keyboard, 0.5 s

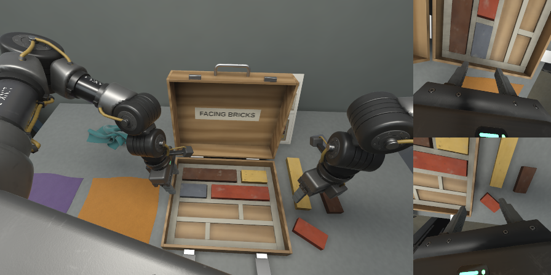R 289 525 217, 0 100 0, 94 0 34, 74. L -108 587 284, 19 98 -2, -5 -1 -100, 60. Base. Head 17 52. Camera 707, 0 78 62, 100 0 0

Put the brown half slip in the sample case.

R> d61 f17 w16 e8
